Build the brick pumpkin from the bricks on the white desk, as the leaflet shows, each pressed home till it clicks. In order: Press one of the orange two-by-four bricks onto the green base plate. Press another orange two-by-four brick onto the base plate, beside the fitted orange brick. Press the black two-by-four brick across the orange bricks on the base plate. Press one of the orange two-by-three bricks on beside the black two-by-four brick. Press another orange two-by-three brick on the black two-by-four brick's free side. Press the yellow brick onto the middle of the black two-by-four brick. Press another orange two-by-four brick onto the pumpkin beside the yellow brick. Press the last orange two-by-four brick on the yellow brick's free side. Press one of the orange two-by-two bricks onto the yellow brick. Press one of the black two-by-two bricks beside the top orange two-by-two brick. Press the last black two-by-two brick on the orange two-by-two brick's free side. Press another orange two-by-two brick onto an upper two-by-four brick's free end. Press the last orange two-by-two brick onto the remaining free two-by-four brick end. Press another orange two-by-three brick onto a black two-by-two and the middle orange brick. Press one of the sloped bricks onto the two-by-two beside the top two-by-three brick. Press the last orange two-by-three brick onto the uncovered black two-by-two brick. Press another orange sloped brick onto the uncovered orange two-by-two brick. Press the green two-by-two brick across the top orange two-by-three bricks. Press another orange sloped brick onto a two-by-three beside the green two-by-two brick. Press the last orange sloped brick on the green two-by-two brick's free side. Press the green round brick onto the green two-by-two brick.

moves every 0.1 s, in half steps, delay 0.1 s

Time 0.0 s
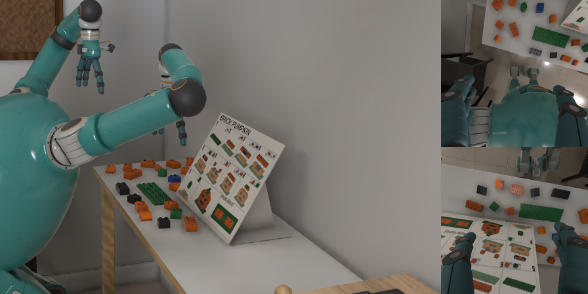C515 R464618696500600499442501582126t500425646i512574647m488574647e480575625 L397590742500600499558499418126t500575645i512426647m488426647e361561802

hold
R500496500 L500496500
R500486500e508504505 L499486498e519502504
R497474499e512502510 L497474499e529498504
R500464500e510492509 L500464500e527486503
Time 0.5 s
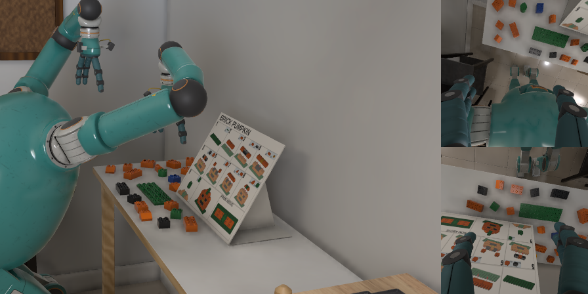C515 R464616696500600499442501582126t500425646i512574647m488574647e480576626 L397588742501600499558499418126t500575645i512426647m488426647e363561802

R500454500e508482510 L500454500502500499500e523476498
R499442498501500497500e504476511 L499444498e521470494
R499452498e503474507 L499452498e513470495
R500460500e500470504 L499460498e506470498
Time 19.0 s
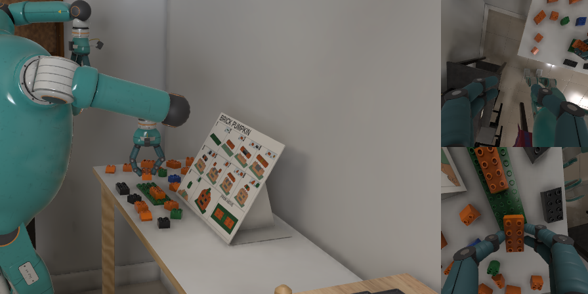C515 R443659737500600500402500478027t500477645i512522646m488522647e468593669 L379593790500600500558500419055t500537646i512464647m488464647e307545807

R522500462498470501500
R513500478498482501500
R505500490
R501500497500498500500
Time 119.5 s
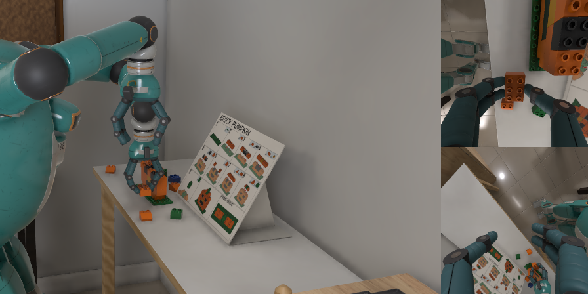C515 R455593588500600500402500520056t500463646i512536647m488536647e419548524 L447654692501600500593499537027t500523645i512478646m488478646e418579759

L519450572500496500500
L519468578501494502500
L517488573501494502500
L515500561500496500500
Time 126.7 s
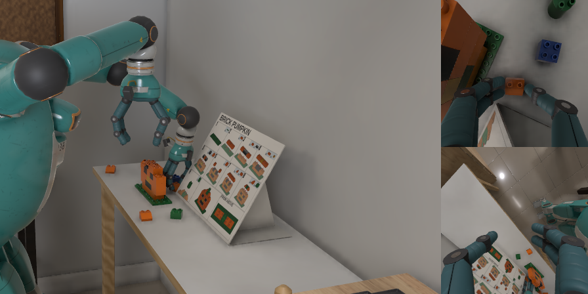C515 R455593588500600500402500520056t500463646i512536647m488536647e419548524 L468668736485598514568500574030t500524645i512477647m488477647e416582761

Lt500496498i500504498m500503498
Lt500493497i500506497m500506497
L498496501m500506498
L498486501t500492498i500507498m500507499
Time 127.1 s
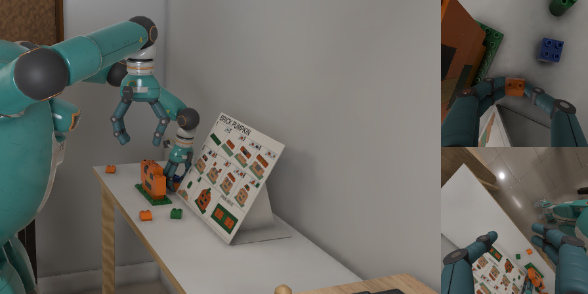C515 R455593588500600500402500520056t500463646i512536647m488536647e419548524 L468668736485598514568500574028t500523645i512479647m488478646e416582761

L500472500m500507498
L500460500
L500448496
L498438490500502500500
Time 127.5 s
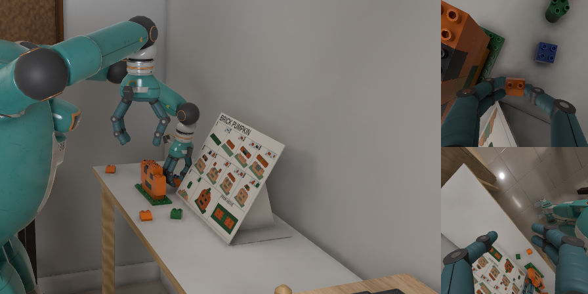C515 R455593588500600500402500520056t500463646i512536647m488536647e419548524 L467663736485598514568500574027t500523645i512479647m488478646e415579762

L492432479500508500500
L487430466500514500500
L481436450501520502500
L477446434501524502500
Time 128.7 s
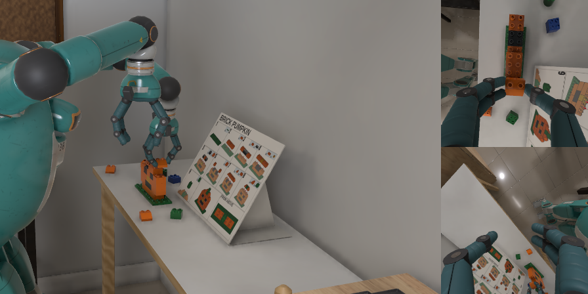C515 R455593588500600500402500520056t500463646i512536647m488536647e419548524 L457640708491598518590500543027t500523645i512479647m488479646e420568757

L500500500
hold
L500502500t500493498i500505499m500504499
L497508499499500503500t500498500i500502500m500501500
L497516497t500499500i500501500m500501500e503502497
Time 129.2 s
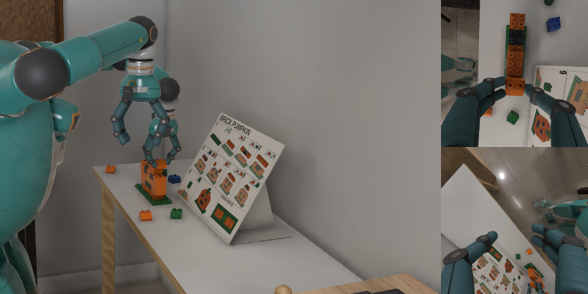C515 R455593588500600500402500520056t500463646i512536647m488536647e419548524 L457640707491598518590500543028t500523645i512479647m488478646e421568757

L497524499t500499500i500501500m500501500
L499524503t500499500
L499520503
L501514502
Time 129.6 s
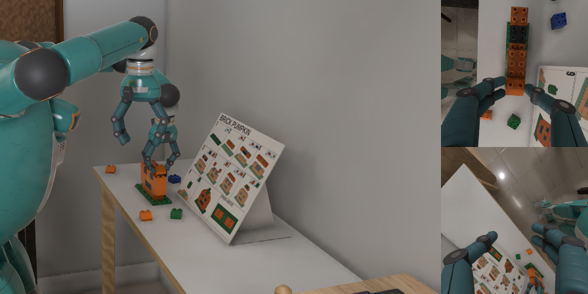C515 R455593588500600500402500520056t500463646i512536647m488536647e419548524 L456645707490598518590501543029t500524646i512478647m488478647e421570756

L500510500t500498499
L498508501
L498506501i500502499m500502499
Lt500497499
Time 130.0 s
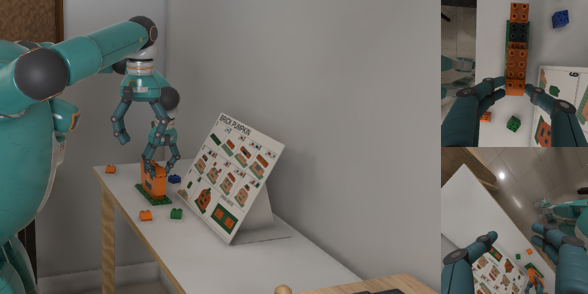C515 R455593588500600500402500520056t500463646i512536647m488536647e419548524 L456647707490598518590501543029t500524646i512478647m488478647e421571756

Lm500502499
hold
L500502500t500494498i500505498m500504499
L500506500t500484494i500513496m500512496
L500512500t500473488i500521492m500520492
L500520500t500470486i500524491m500524491
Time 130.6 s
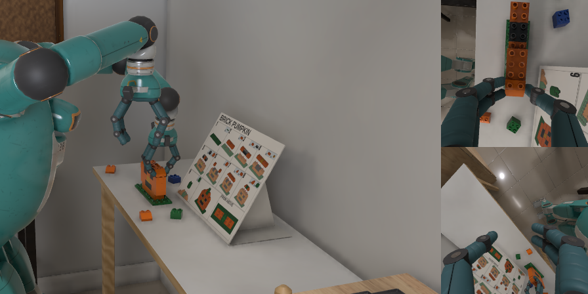C515 R455593588500600500402500520056t500463646i512536647m488536647e419548524 L456648707490598518590501543026t500523645i512479646m488479646e421572756

L500524500t500470486i500525490
L499520498t500470485m500524491
Lt500470485
hold
hold
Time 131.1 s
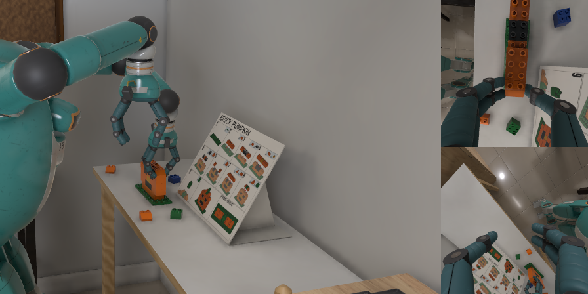C515 R455593588500600500402500520056t500463646i512536647m488536647e419548524 L457649707490598518590501543025t500522644i512480646m488480645e421572756

L498510501t500476490i500519493m500518494
L498504501t500492497i500507498m500507498
L499500498t500501500i500499500m500499500
L500496500t500502500i500498500m500498500
L500490500t500502500i500497500m500497500
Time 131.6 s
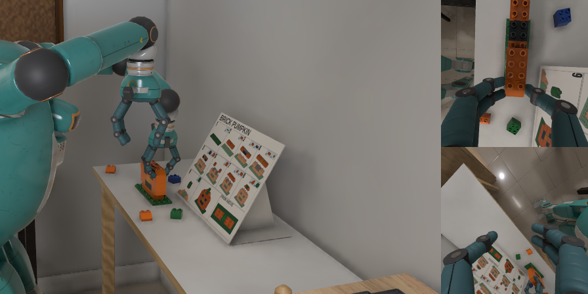C515 R455593588500600500402500520056t500463646i512536647m488536647e419548524 L456648707490598518590501543027t500523644i512479646m488479645e421572756

L500484504500498500500t500503500i500496500m500496500
L495476521499492498500t500512501i500488501m500488501
L492470541497488499500t500511501i500488501
L487472567495480498500m500491501
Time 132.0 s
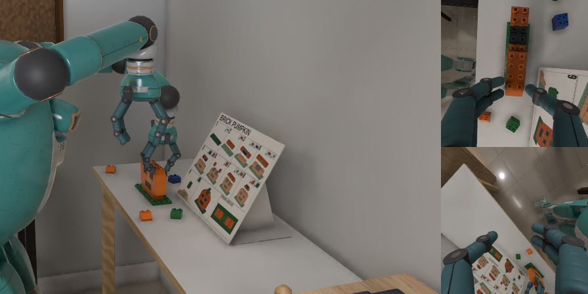C515 R455593588500600500402500520056t500463646i512536647m488536647e419548524 L456645709490598518589501545038t500528645i512474646m488473646e420570758

L481478591495472498500
L477492607495468498500
L476504616494466496500
L473516620496464495500t500501500m500499500e413486557
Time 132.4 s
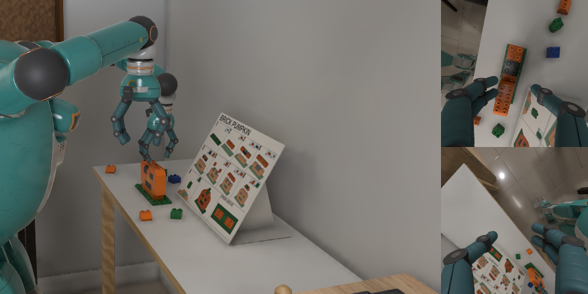C515 R455593588500600500402500520056t500463646i512536647m488536647e419548524 L452640728490599512579501561054t500536645i512465647m488465647e406566771

L473524620495464493500e415486547
L475532619495464493500
L476536616496464495500
L476536616498464494500
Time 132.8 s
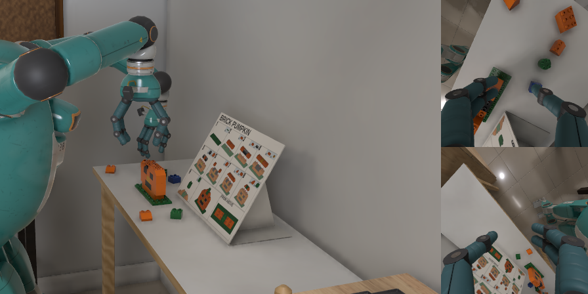C515 R455593588500600500402500520056t500463646i512536647m488536647e419548524 L447645754492600505560501580055t500537645i512465647m488464647e388564782

L476540616497466493500
L475542614497466493500
L476540610497466493500
L479536596500470494500
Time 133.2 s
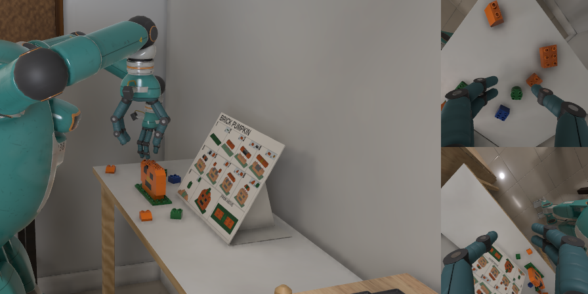C515 R455593588500600500402500520056t500463646i512536647m488536647e419548524 L442654779496600501537501593055t500537645i512465647m488464647e376565786

L481528580500476496500
L488520554501484497500
L493512533501490497500
L499506513
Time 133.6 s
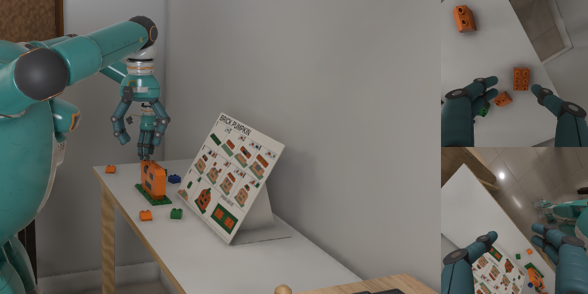C515 R455593588500600500402500520056t500463646i512536647m488536647e419548524 L438660797499600500519500598055t500537645i512465647m488464647e372567787

hold
L499500498
hold
L500504500t500496500i500504500m500504500
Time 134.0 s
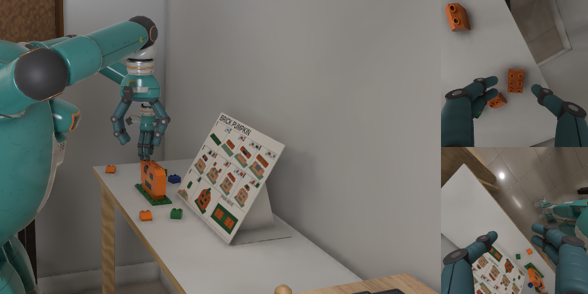C515 R455593588500600500402500520056t500463646i512536647m488536647e419548524 L437661798500600500517500599055t500537645i512465647m488464647e372567787

L501518502t500488500i500512500m500512500
L501532502i500512500m500512500
L501534502t500488500i500513500m500513500e514512497
L501528502t500488500i500513500m500513500
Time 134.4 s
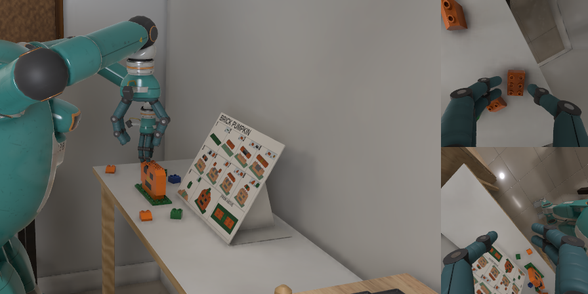C515 R455593588500600500402500520056t500463646i512536647m488536647e419548524 L437664798500600500517500599038t500528645i512473647m488473647e373569787

L502516499t500499500i500502500m500502500
Lt500497498i500503498m500502498
Lt500493497i500505497m500504497
Lt500491497i500506498m500505498
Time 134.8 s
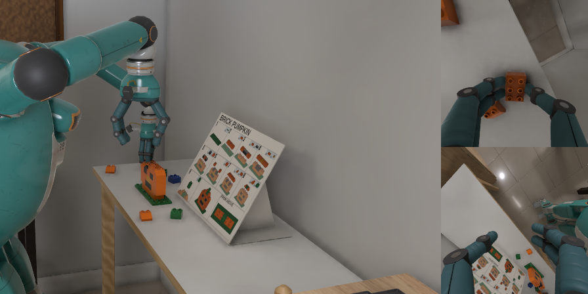C515 R455593588500600500402500520056t500463646i512536647m488536647e419548524 L438668798500600500517500598029t500525646i512479647m488478647e375571786

L500494500
L500484496500502500500m500505499
L504472481500508500500m500506499
L505462464500514500500
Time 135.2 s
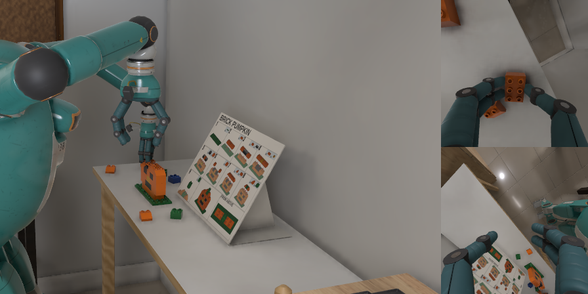C515 R455593588500600500402500520056t500463646i512536647m488536647e419548524 L438667798500600500518500598027t500523645i512479647m488478646e374570787

L509456441500522500500
L511452423500530500500
L514454407498536501500
L513458399498540501500
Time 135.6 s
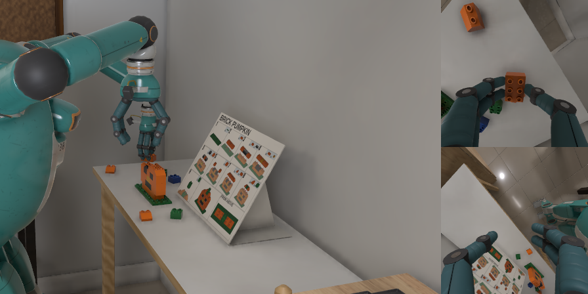C515 R455593588500600500402500520056t500463646i512536647m488536647e419548524 L439657786500600500533500594027t500523645i512479647m488479647e373565787

L514462396500542500500
L516462395500542500500
L515464394498542501500e536494488
L515466394498542501500e546494485
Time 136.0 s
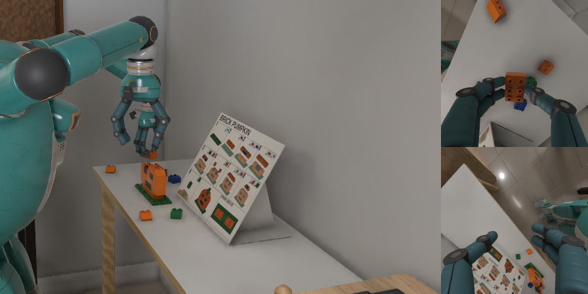C515 R455593588500600500402500520056t500463646i512536647m488536647e419548524 L442649764500600501560499580027t500523645i512479647m488479647e376563786

L515470394498542501500
L512478397499540503500
L514480409500536500500
L510486425500530500500
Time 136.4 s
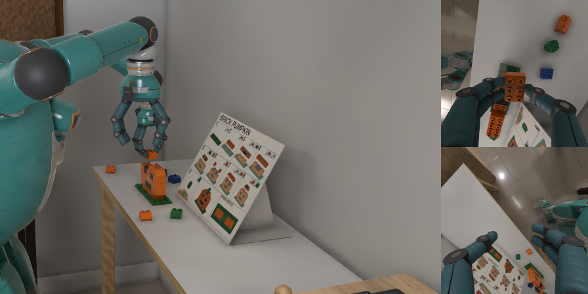C515 R455593588500600500402500520056t500463646i512536647m488536647e419548524 L446642741500600500582500557027t500523645i512479647m488479647e387563782

L506492448500520500500
L505494468498512501500
L503498486
L500500496
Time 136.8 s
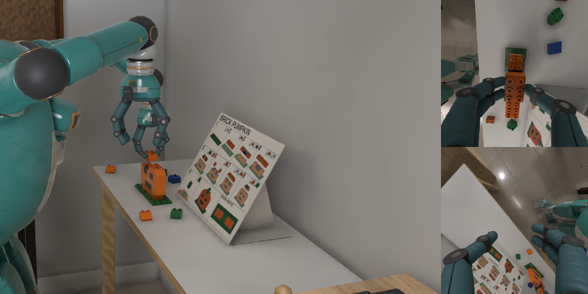C515 R455593588500600500402500520056t500463646i512536647m488536647e419548524 L447640728500600500591500542027t500523645i512479647m488479647e395564779

hold
hold
L499508503
L500516504498502501500t500494499i500505499m500504499
